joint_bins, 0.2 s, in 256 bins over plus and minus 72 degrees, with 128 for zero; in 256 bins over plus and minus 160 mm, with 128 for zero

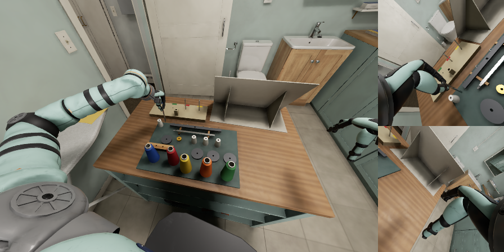R joints 101 95 -92 123 -121 60 -146, 488 -291 233, 0 0 -100, 99 15 0, 81, tips 13 -10 103, 18 89 104, 3 90 105. L joints 45 78 -30 112 84 -82 68, 525 336 172, 0 -1 -100, -100 -2 0, 0, tips 12 -32 105, 13 -48 106, 5 -37 61. Torso joints 235. Base. Camera 142 31 558, 61 27 -74, 36 -93 -5

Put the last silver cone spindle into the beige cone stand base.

128 128 128 128 128 128 128 255 128 128 128 128 128 128 128 128 128 137 121 122 119 124 117 143 0 128 129 128 128 128 128 128 128 128 128 128 128 128
